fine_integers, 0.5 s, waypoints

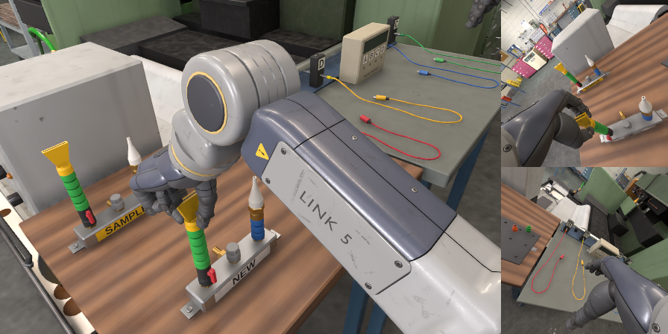R 493 -131 1161, 0 0 -100, 100 0 0, 96, tips 15 -12 123, 21 106 124, 4 106 125, -13 107 122, -28 104 102. L 504 539 1055, 1 -1 -100, -94 -33 -1, 15, tips 16 -29 124, 24 -59 126, 6 -59 125, -10 -43 55, -22 -42 51. Base. Camera 181 642 1369, 68 -42 -60, -56 -83 -5
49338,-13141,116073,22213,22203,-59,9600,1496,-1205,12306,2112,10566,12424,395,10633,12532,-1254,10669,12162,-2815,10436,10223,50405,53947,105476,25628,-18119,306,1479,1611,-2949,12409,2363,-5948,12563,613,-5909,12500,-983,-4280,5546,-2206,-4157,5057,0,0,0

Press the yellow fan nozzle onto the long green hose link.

49359,-13107,116030,22217,22202,-78,9600,1492,-1200,12307,2112,10562,12425,393,10631,12533,-1256,10666,12164,-2816,10434,10224,50396,53950,106750,25615,-18116,292,2668,1571,-2148,12431,2372,-6830,12568,608,-6777,12514,-988,-4189,5738,-2190,-4108,5253,7,-2,-1
